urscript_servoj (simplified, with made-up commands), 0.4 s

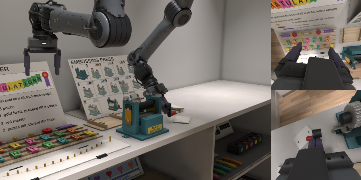R joints 34 18 -80 39 -84 -16 -62, 212 -241 54, -66 -6 -75, 8 99 -14, 6. L joints -9 0 1 112 -2 -97 -15, 400 246 252, 10 0 -99, -29 -96 -3, 94. Torso joints 785. Base. Camera -635 790 413, 70 -69 -20, -70 -71 1
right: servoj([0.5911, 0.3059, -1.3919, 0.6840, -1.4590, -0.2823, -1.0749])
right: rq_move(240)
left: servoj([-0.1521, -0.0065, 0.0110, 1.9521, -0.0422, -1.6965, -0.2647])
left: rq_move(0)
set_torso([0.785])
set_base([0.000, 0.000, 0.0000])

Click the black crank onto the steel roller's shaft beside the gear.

right: servoj([0.6451, 0.0597, -1.7322, 0.2414, -1.4010, 0.1257, -1.3676])
right: rq_move(255)
left: servoj([-0.1514, -0.0075, 0.0116, 1.9520, -0.0422, -1.6969, -0.2654])
set_base([0.000, 0.000, 0.0003])
